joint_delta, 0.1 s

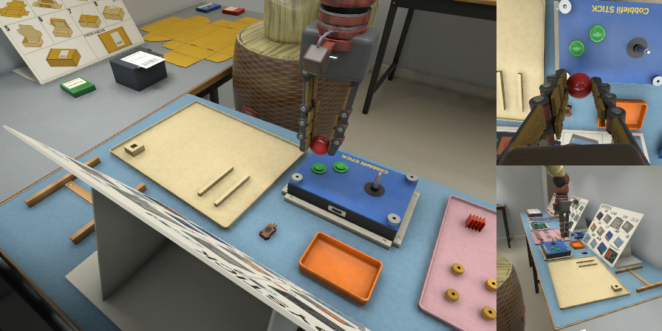R joints -47 6 33 97 -1 43 -150, 389 375 140, 1 0 -100, -29 96 -1, 31. Torso joints 247. Camera 764 599 457, -51 -55 -66, -72 69 -1

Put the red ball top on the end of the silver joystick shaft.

R436526495473506508405492
